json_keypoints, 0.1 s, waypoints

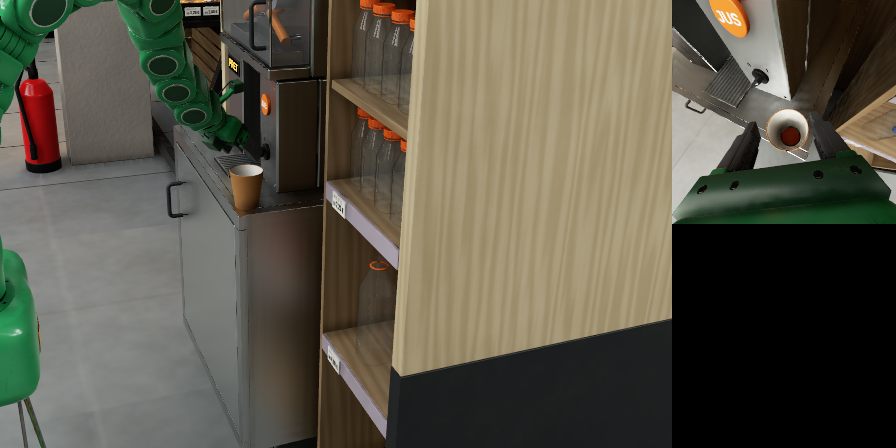R 643 462 418, 59 40 -70, 56 -83 0, 70. Camera 157 -1245 1052, 35 84 -42, 93 -37 3
{"arm": {"points": [572.7, 413.9, 502.1, 618.0, 499.5, 418.1, 668.7, 425.2, 418.0]}}

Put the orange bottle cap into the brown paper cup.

{"arm": {"points": [524.1, 381.2, 526.0, 562.7, 476.2, 441.6, 626.2, 381.8, 441.0]}}
